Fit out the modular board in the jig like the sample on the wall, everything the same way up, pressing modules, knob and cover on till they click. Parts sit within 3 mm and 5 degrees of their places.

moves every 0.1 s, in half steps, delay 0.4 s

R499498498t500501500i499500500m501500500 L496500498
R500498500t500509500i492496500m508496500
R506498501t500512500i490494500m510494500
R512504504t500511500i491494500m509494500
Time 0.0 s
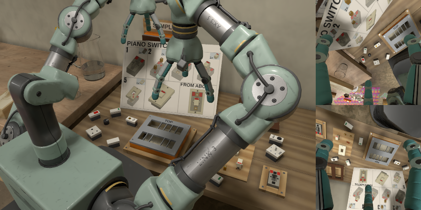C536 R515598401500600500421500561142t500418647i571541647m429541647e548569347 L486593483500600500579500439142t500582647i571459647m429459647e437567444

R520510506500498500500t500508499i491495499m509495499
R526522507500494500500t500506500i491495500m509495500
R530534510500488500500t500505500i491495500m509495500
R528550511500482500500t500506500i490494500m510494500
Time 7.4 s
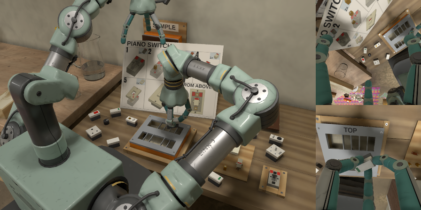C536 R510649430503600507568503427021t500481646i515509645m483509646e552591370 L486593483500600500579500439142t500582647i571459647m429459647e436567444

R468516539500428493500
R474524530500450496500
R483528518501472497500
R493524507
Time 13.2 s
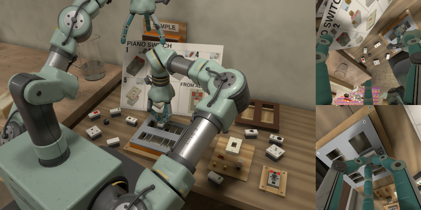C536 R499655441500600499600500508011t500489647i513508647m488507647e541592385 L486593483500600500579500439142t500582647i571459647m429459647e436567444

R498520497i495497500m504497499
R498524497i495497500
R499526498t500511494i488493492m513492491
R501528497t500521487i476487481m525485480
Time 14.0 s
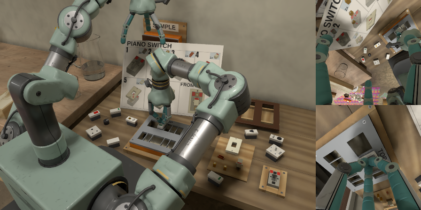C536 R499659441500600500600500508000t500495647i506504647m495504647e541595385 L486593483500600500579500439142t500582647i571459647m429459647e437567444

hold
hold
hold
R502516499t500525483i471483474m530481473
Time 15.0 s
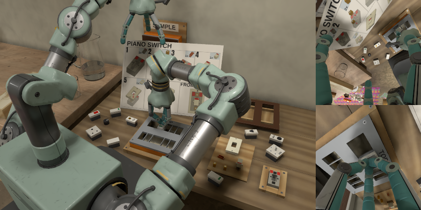C536 R499660441500600500600500508000t500495646i506504646m495504646e542595385 L486593483500600500579500439142t500582647i571459647m429459647e437568444

R589490374500554500500t500494500
R590496373500556500500
R589500371500556500500
R588502372499556498500
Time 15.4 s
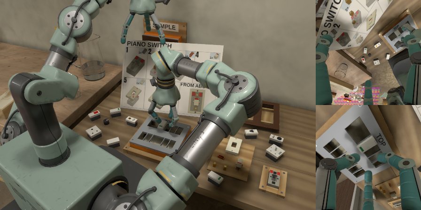C536 R505653433500600499600500498046t500470646i527516646m473516646e547591377 L486593483500600500579500439142t500582647i571459647m429459647e436567444

R586508373497556499500
R581522384497552499500
R572536396498548501500
R553552422500536500500
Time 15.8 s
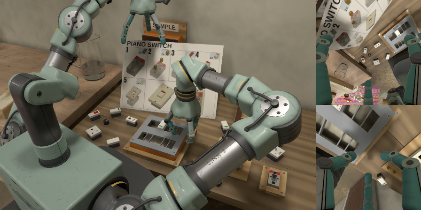C536 R522652410500600500593500464055t500464646i531518647m469518647e564592349 L486593483500600500579500439142t500582647i571459647m429459647e436567444

R534558446500524500500
R517552471
R506540487
R501522497
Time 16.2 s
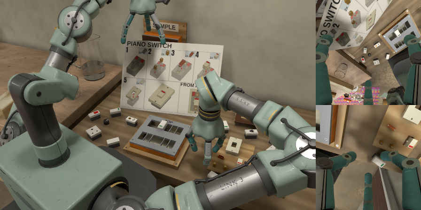C536 R534656392500600500580500440055t500464646i531518647m469518647e569597332 L486593483500600500579500439142t500582647i571459647m429459647e437567444

R497508499499500498500
hold
R497498499
hold
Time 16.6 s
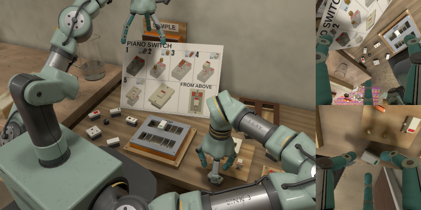C536 R539665385499600500573500432056t500464646i531518647m469518647e572604323 L486593483500600500579500439142t500582647i571459647m429459647e437567444

hold
hold
hold
R497496502
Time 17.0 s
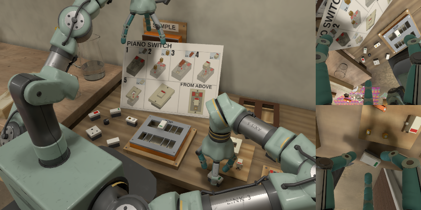C536 R539666385500600499573500432056t500464646i531518647m469518647e572604324 L486593483500600500579500439142t500582647i571459647m429459647e437567444

R495496503
hold
R496498500
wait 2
R496508498t500508500i493496500m507496500
R494518499500502500500t500512500i490494500m510494500
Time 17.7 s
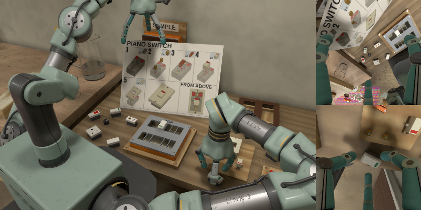C536 R539666386500600499573500432056t500464646i531518647m469518647e572604324 L486593483500600500579500439142t500582647i571459647m429459647e437567444

R493524500t500512500i490494500m510494500
R494522499t500511500i490494500m511494500
Rt500503499i495497498m505497498
R497506499t500502500i498498500m502499500
Rt500502499i497498499m503498499
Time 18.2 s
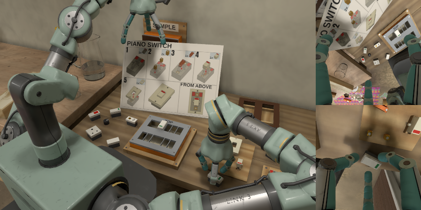C536 R538668386500600499573500432040t500473647i525514647m475514647e572605324 L486593483500600500579500439142t500582647i571459647m429459647e437567444

Rt500508497i490494496m510495496
Rt500513495i484491492m516491492
Rt500513494i483491491m517491491
hold
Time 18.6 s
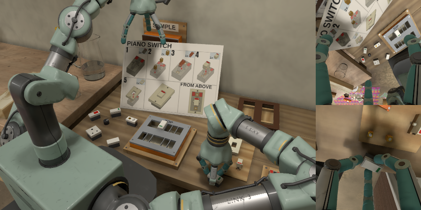C536 R538671386500600499573500431026t500479646i519510646m481510646e573607325 L486593483500600500579500439142t500582647i571459647m429459647e437567444

Rt500511495
hold
hold
R497484499
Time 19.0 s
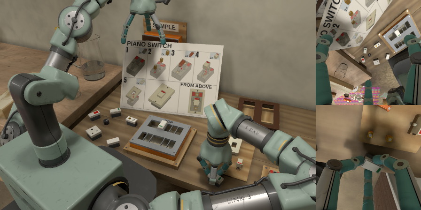C536 R538671386500600499573500431021t500482645i517509646m484509645e573607325 L486593483500600500579500439142t500582647i571459647m429459647e437567444

R496468500500502500500
R490442506502516499500
R482424516502532499500
R465414534503556498500
R448414553506576499500
R430428572506590499500
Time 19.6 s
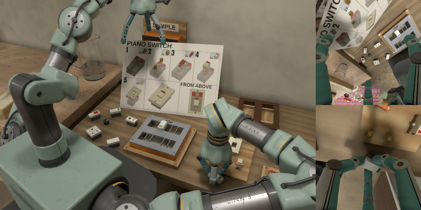C536 R538668386500600499572500431020t500484645i517508645m484508645e572605325 L486593483500600500579500439142t500582647i571459647m429459647e437567444

R415444583507598500500
R408464590508598502500t500509496i483493491m517493491
R408476590510598501500
R415488586510590501500
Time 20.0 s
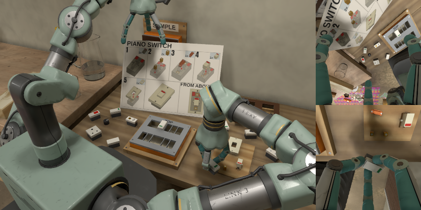C536 R533655392501600502547501412019t500484645i517508645m484508645e569597334 L486593483500600500579500439142t500582647i571459647m429459647e437567444

R424496575508580502500
R437510561507560503500
R450524548507542503500
R468530532504524502500
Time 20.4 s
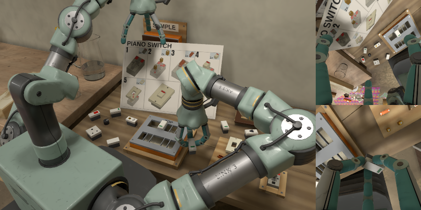C536 R518649407503600505493506400019t500484645i516508645m484509645e562593354 L486593483500600500579500439142t500582647i571459647m429459647e437567444

R483530515
R495518503i482494491m517494491
hold
hold
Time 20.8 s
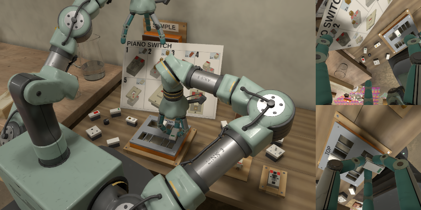C536 R508651417504600508460509409019t500484645i516508645m484509645e557595366 L486593483500600500579500439142t500582647i571459647m429459647e437567444

hold
R499498498
hold
hold
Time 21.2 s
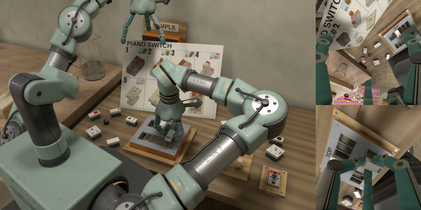C536 R507654419504600508458509410019t500484645i516509645m484509645e557597367 L486593483500600500579500439142t500582647i571459647m429459647e436567444

hold
R501498497
Rt500508497i482494491m518494491
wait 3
R498500501497500499500
R499504503
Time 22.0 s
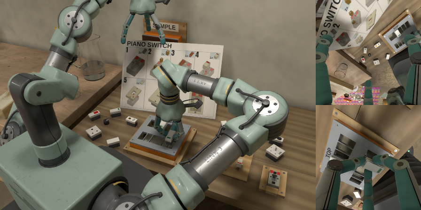C536 R507654418503600508458509410019t500484645i516509645m484509645e558597367 L486593483500600500579500439142t500582647i571459647m429459647e436567444

R499506503
R500506500
R499508498498500501500
R499510498t500507496i481495490m519495490
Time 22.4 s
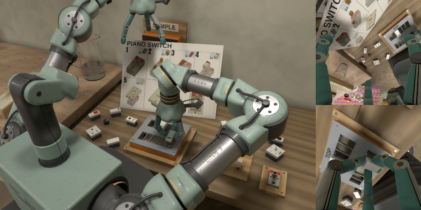C536 R507655419504600507458508410019t500484645i516509645m484509645e557597368 L486593483500600500579500439142t500582647i571459647m429459647e437567444

R498514497
R498514497
R499512494
R499510494497500502500
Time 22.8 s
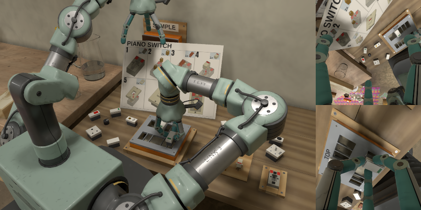C536 R508656419503600507458507410019t500484645i516509645m484509645e557598368 L486593483500600500579500439142t500582647i571459647m429459647e437567444

R501508497490500504500
R501508502485500507500
R500506504485500507500
R500504504487500506500
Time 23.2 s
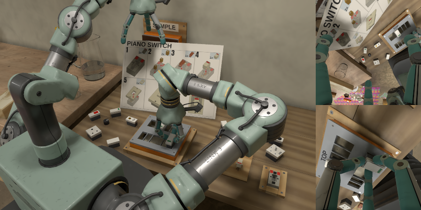C536 R508659418503600506458507410019t500485645i516509645m484509645e558600368 L486593483500600500579500439142t500582647i571459647m429459647e437567444

hold
hold
R497500499498500501500
Rt500506498i481495491m518495491
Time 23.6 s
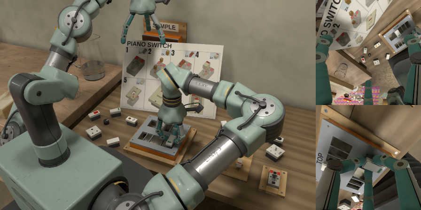C536 R508660419500600499458499409019t500485644i516509645m484509645e558601370 L486593483500600500579500439142t500582647i571459647m429459647e436567444

hold
R499498498m519495491
Rt500503499i490498496m510497496
Rt500500499i499500500m501500500
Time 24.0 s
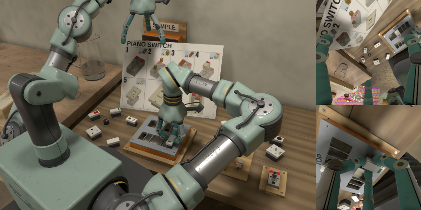C536 R508660419498600496458496409019t500484645i516509645m484509645e557601371 L486593483500600500579500439142t500582647i571459647m429459647e436567444

Rt500499500i501501500m499501500
Rt500497500i502501500m498501500
Rt500496500i503502500m497502500
Rt500491500i507504500m493504500
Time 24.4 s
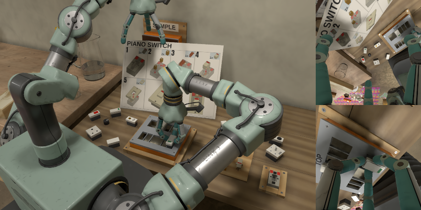C536 R508660419498600496458496409020t500484645i517510646m484509646e557601371 L486593483500600500579500439142t500582647i571459647m429459647e436567444

Rt500491501i507504500m493504500
Rt500492501
Ri502502501m498502501
Rm499501501
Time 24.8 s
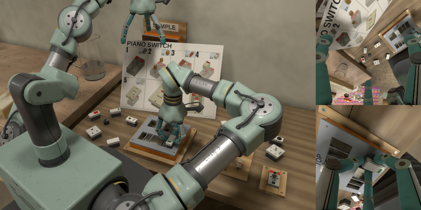C536 R508661419498600496458496409029t500479645i521512646m480512646e557601371 L486593483500600500579500439142t500582647i571459647m429459647e436567444

hold
hold
R496476493t500503501i496498500m504498500
R493458488502500499500t500504501i496497500m505497500
R491456482505500497500t500504500i495497500
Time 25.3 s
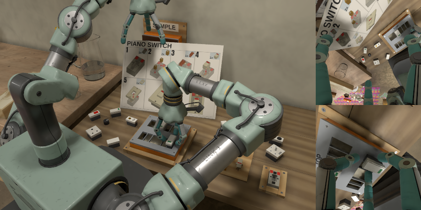C536 R508661419498600496458496409043t500471646i525515647m474515647e557601371 L486593483500600500579500439142t500582647i571459647m429459647e436567444

R490472480508500497500t500506500i495497500m505497500
R493488485508500497500t500506500i495497500m505497500
R495496492i495497500m505497500
R498500497t500505500i495497500m505497500
Rt500506500i495497500m505497500
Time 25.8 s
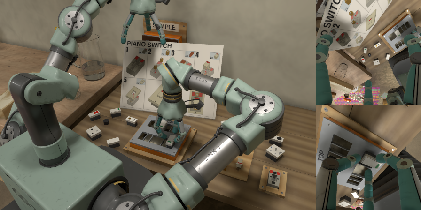C536 R507655417499600497458497409034t500475647i521512647m479512647e557598369 L486593483500600500579500439142t500582647i571459647m429459647e436567444

R498500497i495497500m505497500
R498500497t500505500i495497500m505497500
Rt500505500i495497500m505497500
Rt500505500i495497500m505497500
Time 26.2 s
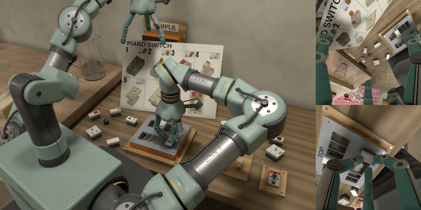C536 R506655416500600500458500409020t500482647i516509647m484509647e557598368 L486593483500600500579500439142t500582647i571459647m429459647e437567444

Rt500506500i495497500m505497500
R499500498t500506500i495497500m505497500
R499504498t500505499i495497499m505497499
R499508498t500508496i490494494m510494494
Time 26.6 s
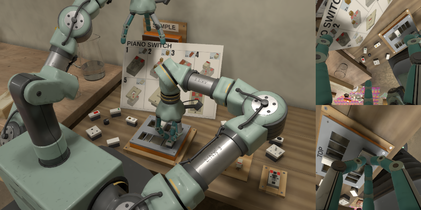C536 R506655416500600500458500409009t500487647i511506647m489507647e557598368 L486593483500600500579500439142t500582647i571459647m429459647e437567444

R500510500t500505497i493496496m507496496
R498510501i493496496m507496496
R498514501t500505498
R498518501
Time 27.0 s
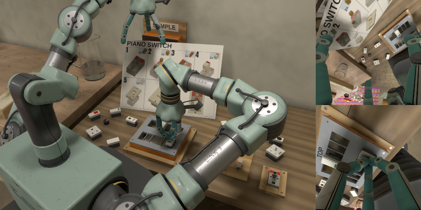C536 R506656416500600500458500409000t500493647i507504648m493504648e557598368 L486593483500600500579500439142t500582647i571459647m429459647e437567444

R500524500
R499522498t500514492i482490488m517490488
R499524498t500523485i472484477m528484477
R499528498t500527481i467481470m533481470
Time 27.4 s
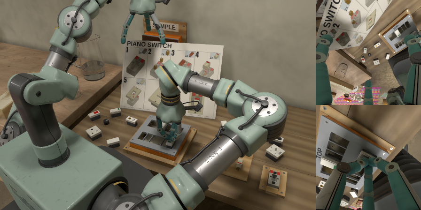C536 R506657416500600500458500409000t500493647i506503647m494504647e558599368 L486593483500600500579500439142t500582647i571459647m429459647e437567444

R500532500m532481471
R500536500i468482471
R500528500i468482472
hold
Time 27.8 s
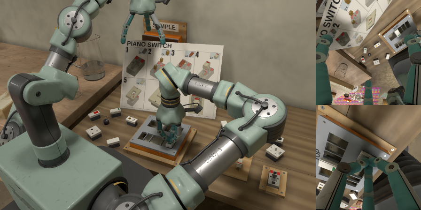C536 R506659416500600501458501409000t500494646i505503646m495503646e558600369 L486593482500600500579500439142t500582647i571459647m429459647e437567444

hold
hold
R500516500t500521485i472484476m527484476
R500500500t500501495i492495491m507495491
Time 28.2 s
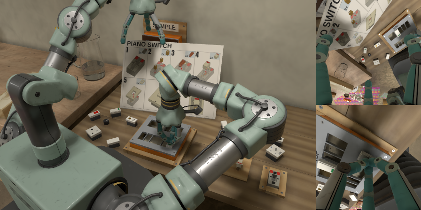C536 R506660416500600501458501409000t500495646i505503646m495503646e558601369 L486593482500600500579500439142t500582647i571459647m429459647e437567444

R500472500t500480500i517510500m483509500
R499440503t500474501i526515501m474515501
R500418504t500474503
R501424506
R504454507t500493500
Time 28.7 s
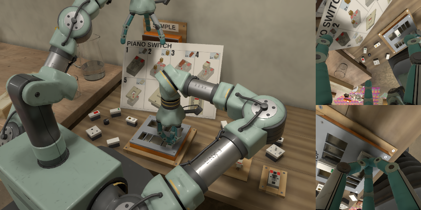C536 R507660416500600500458500409000t500493645i506503645m494503645e558601369 L486593483500600500579500439142t500582647i571459647m429459647e437568444

R504484507
hold
hold
hold
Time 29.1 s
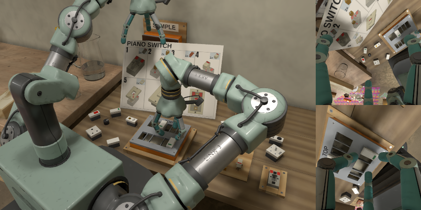C536 R507649417500600500458500409053t500465647i530517647m470517647e556594367 L486593483500600500579500439142t500582647i571459647m429459647e436567444

hold
hold
hold
B500498504
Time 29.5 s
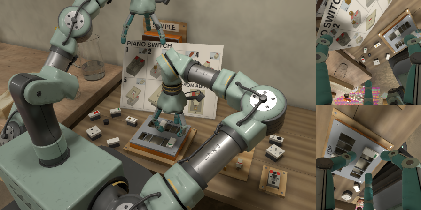C536 R508649418500600500458500409056t500464647i531518647m469518647e556594367 L486593483500600500579500439142t500582647i571459647m429459647e437567444

B499493515
B497486532
B496479548
B496473561
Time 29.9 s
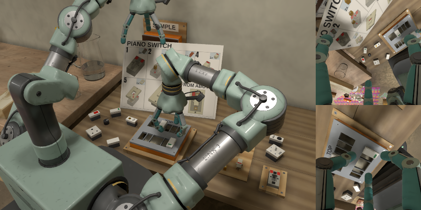C536 R508648418500600500458500409056t500464647i531518647m469518647e556594367 L486593483500600500579500439142t500582647i571459647m429459647e436567444

B495468570
R502500499 B495466576
B495466576
B496468571
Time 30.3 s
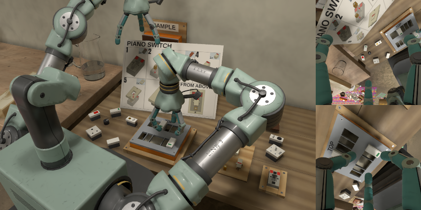C536 R505648421500600500467500406056t500464647i531518647m469518647e558594376 L476593483500600500585500447142t500582647i571459647m429459647e430567438

B496472562
B497478549
B498486533
B499493516
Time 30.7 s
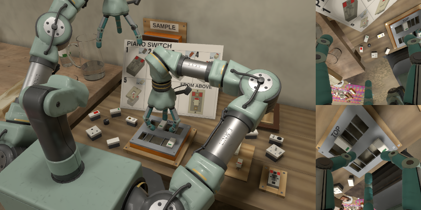C536 R498649424500600500487500401056t500464647i531518647m469518647e559594391 L458593479500600500594500465142t500582647i571459647m429459647e422567426

hold
hold
hold
hold
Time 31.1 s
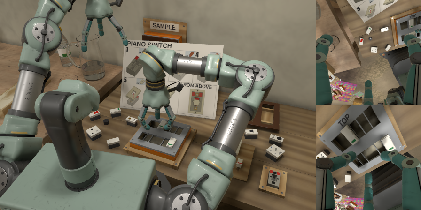C536 R495649425500600500499500400056t500464647i531518647m469518647e559594399 L448593475500600500597500477142t500582647i571459647m429459647e419567420

hold
R485498498
R464498499500502500500
R427498501500504500500
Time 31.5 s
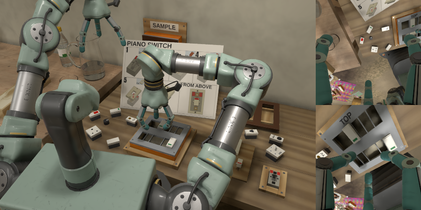C536 R494649426500600500499500400056t500464647i531518647m469518647e559594399 L447593475500600500597500477142t500582647i571459647m429459647e419567420

R394500500500510500500
R363506500500514500500
R347516501500516500500
R347532501500516500500
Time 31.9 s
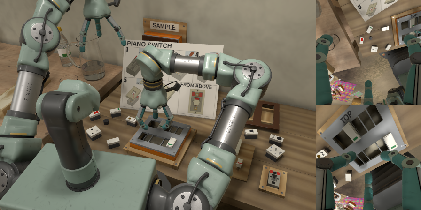C536 R491649426500600500499500400056t500464647i531518647m469518647e555594401 L448593475500600500597500477142t500582647i571459647m429459647e419567419

R359550501501516502500
R394566500501514502500
R429574499501510502500
R466564498
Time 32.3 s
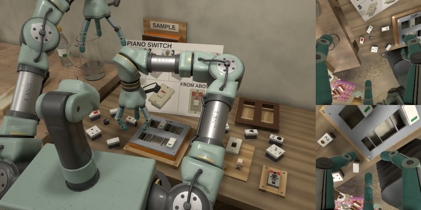C536 R469650426500600500491500400056t500464647i531518647m469518647e534594411 L447593475500600500597500477142t500582647i571459647m429459647e419567419

R486548497
R498524497
hold
hold
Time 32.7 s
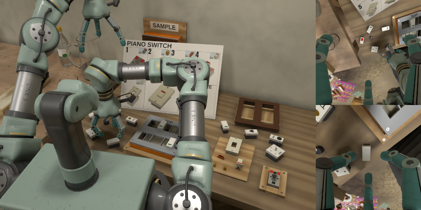C536 R452661427500600500484500401056t500464647i531518647m469518647e520602416 L447593475500600500597500477142t500582647i571459647m429459647e419567419

hold
hold
hold
hold
